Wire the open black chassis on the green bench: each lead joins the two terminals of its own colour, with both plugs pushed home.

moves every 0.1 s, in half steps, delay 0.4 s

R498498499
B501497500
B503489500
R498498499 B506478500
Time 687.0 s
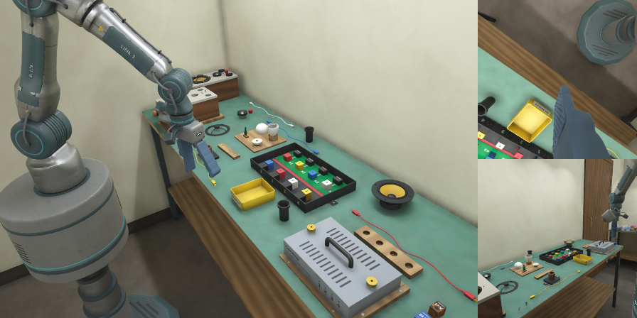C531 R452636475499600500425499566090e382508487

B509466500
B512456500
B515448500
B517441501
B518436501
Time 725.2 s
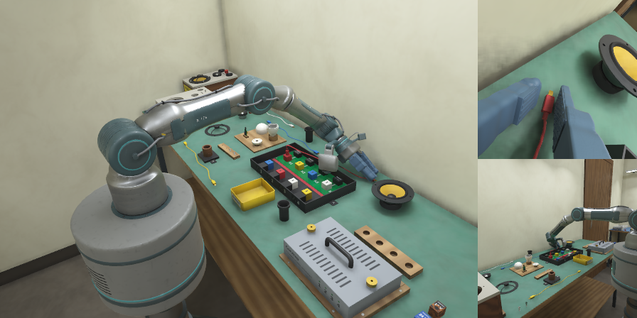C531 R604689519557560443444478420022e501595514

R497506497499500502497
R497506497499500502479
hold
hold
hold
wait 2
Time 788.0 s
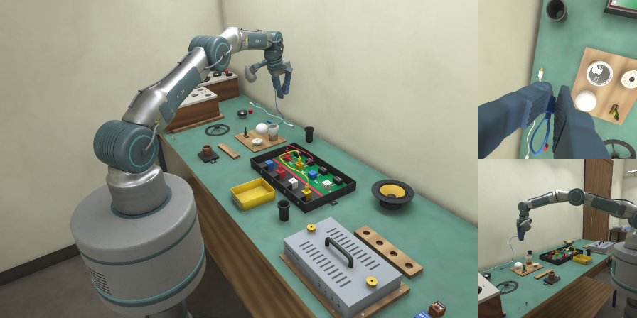C531 R533644626513598518409519463009e470567537

R457422568537520529500
R460416556529514520500
R468412532520506511500
R475414506
R480418489504500501500
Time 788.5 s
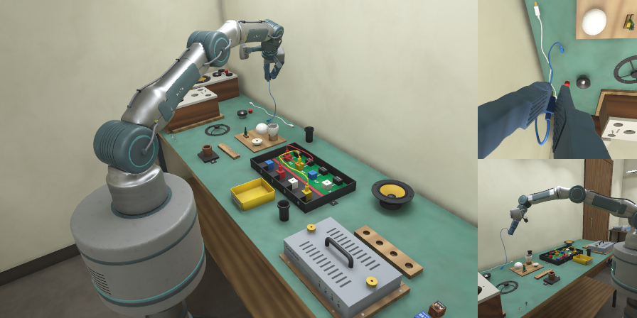C531 R521628645494586550401499489009e470563535

R480420485
R479422487
R481424487
R485436489
R489452490
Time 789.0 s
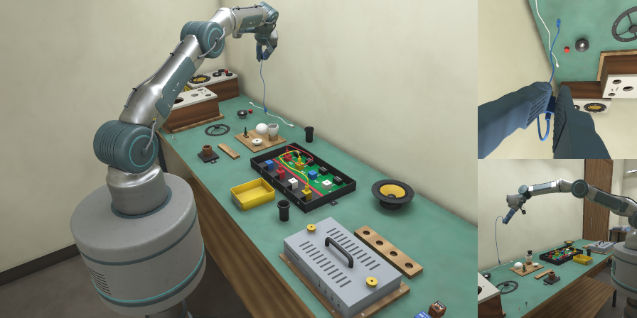C531 R514607651490579560400493493009e467556533

R492472493
hold
hold
hold
hold
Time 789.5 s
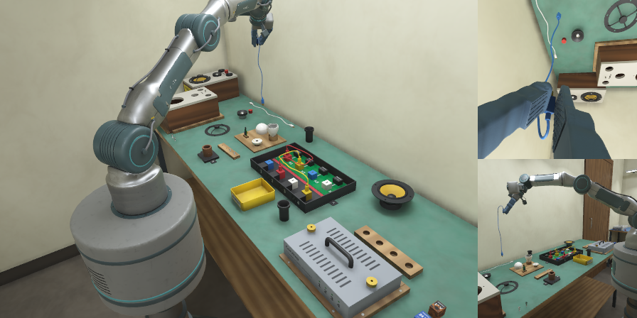C531 R511591649490579560400493493009e464550531

hold
hold
R498498493
hold
hold
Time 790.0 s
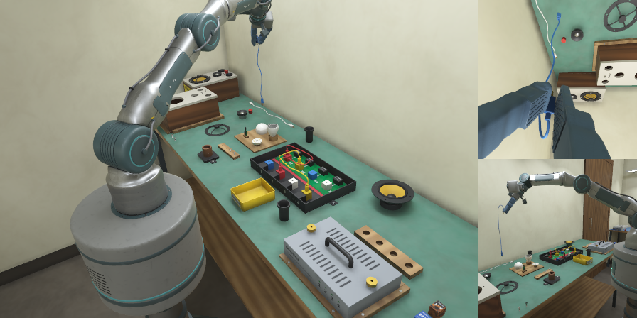C531 R510591649490579560400493493009e464550531

hold
hold
hold
hold
hold
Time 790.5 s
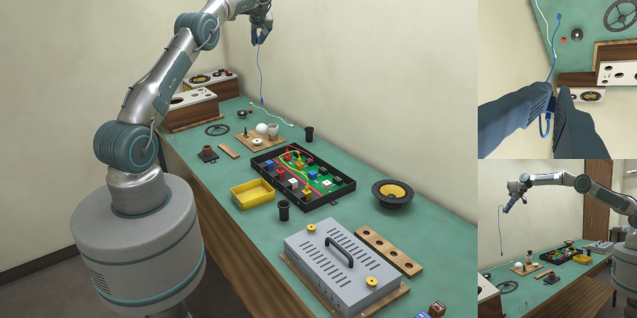C531 R510591649490579560400493493009e464549531

R501498492500502500500
R503498484500504500500
R506496475500508500500
R511494466500510500500
R517494455500514500500
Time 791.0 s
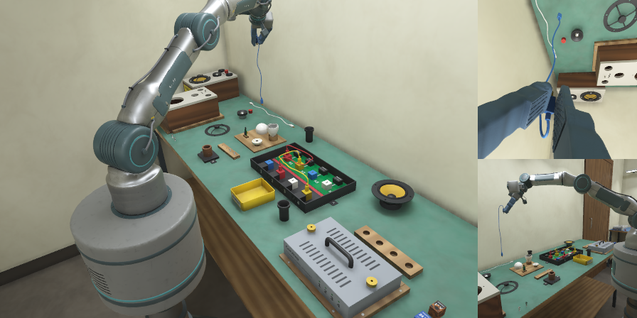C531 R510591649490579560400493493009e464549531

R522496446500518500500
R526496435500522500500
R531496424500526500500
R536494415500532500500
R540492406498536499500
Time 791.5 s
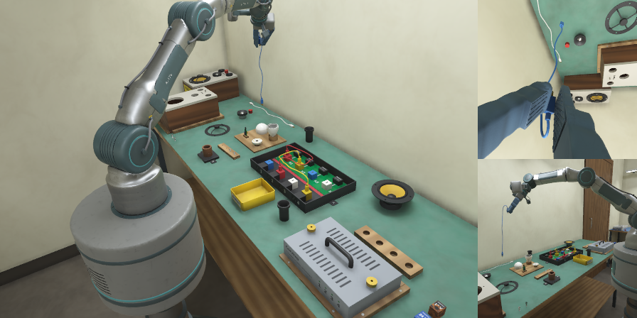C531 R514591641496579561400493502009e462540525

R542492400498540499500
R545494397498542499500
R545494395500544500500
R546494393500544500500
R546492393498546499500
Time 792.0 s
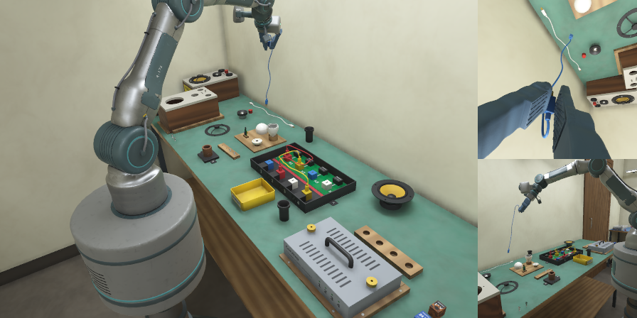C531 R523590621512579560405493529009e456525510

R546492393498548499500
R545492395498550499500
R544492392500550500500
R544492392500550500500
R545492390498550499500
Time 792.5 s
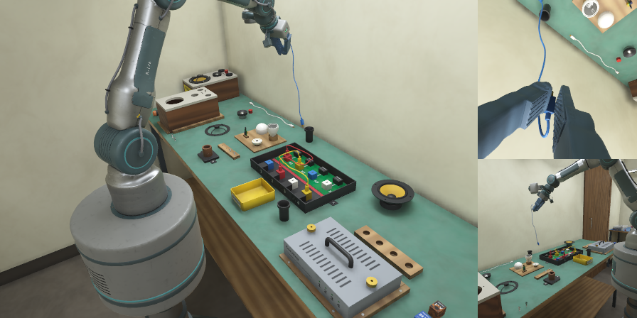C531 R535589594534579551423492563009e450514495

R547492391498552499500
R545494390498552499500
R544494392498552499500
R543494390498550499500
R543494390498550499500
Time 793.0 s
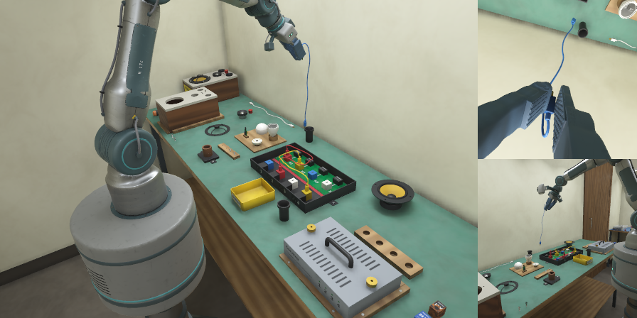C531 R547588567552579532457492590009e446509486

R543494390498550499500
R542496392498550499500
R540498391498548499500
R541500389498548499500
R540500391498546499500
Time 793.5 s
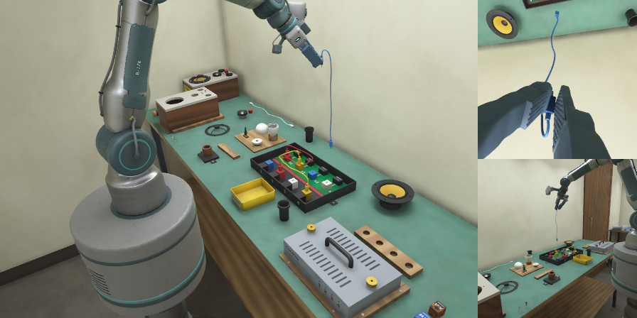C531 R559587539560579506500492600009e446508481

R540502393498544499500
R538504392498540499500
R538508392498538499500
R537512394498534499500
R535520400498528499500
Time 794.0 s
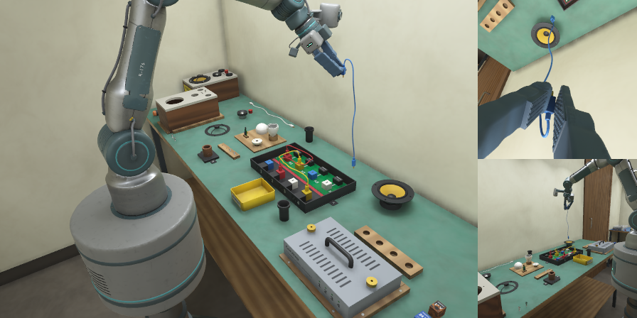C531 R570588512558580481540492591009e452509479

R534524404498524499500
R529532413498520499500
R526538422501514498500
R521542435501510498500
R516544446498508499500
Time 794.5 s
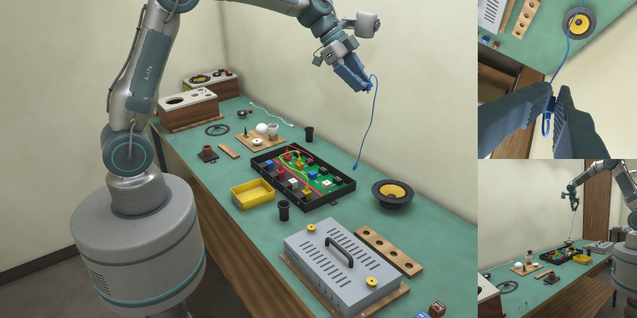C531 R581592485549580465565493575009e461513476

R509544465498504499500
R502546482
R495544496
R489546509
R481544525
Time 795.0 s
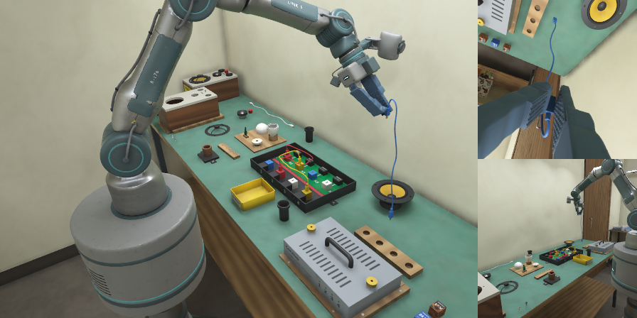C531 R587603467545579459574493567009e470517472

R475542538
R471538549
R469540555
R465542560
R463546561
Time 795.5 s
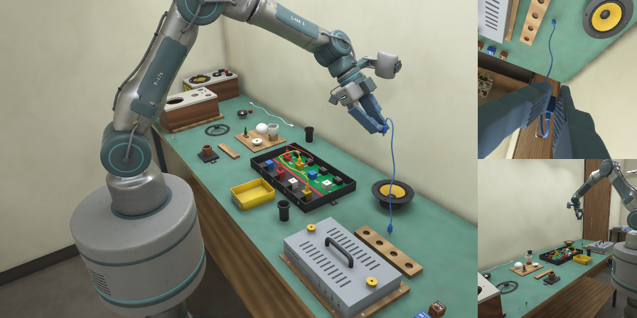C531 R586615469546579459573493568009e474520474

R462550563
R463552566
R463554568
R461558567
R462560565502500501500
